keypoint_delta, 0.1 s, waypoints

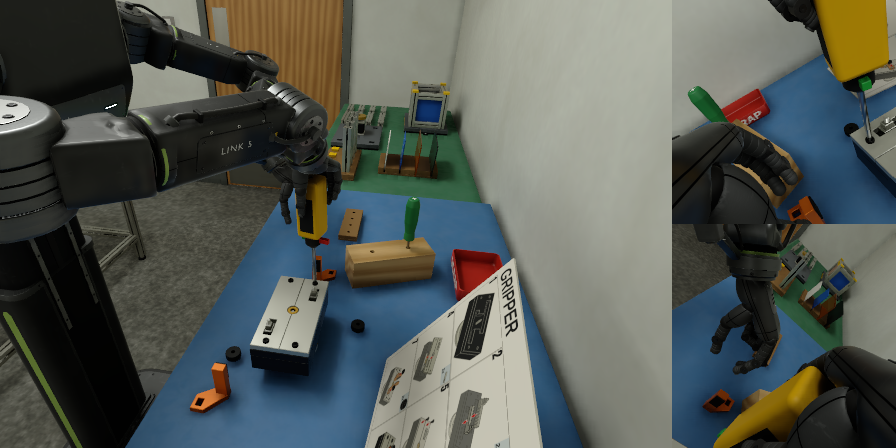R -33 315 588, 4 100 0, 25 -1 97, 35, tips 23 15 104, 17 64 106, 2 62 105, -12 58 101, -23 58 92. L -67 412 699, -4 97 -25, -99 0 15, 28, tips 13 -19 105, 20 -59 105, 5 -59 106, -8 -34 56, -18 -33 50. Base. Camera 570, 1 51 86, 100 -3 0

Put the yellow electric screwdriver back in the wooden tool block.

R501500500502500514496500488t497531490i500481496m500491497r501497499l500500500 L500501500496499502505499500t500500500i500500500m500500500r500500499l500501500 B500500500
